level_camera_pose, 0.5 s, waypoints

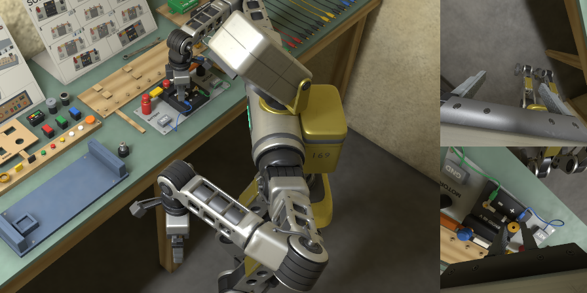R -74 1348 1352, 0 100 0, 15 0 -99, 29. L -50 1164 718, 0 100 0, -5 0 100, 110. Base. Camera 2279, 3 76 64, 100 -4 0
R481837588500600500515500401029 L487791429500600500495500600110 B500500500

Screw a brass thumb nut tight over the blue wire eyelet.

R481838588500600500562500422029 B499500500
